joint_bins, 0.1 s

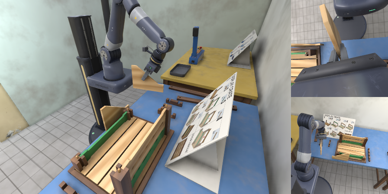R joints 8 32 94 -9 85 -15, 362 -79 931, -52 -9 -85, -17 98 1, 9. Torso joints 460. Base. Camera 735 -723 1293, -41 72 -56, 88 48 -3

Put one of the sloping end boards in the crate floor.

137 130 120 136 136 142 1 128 128 128 128
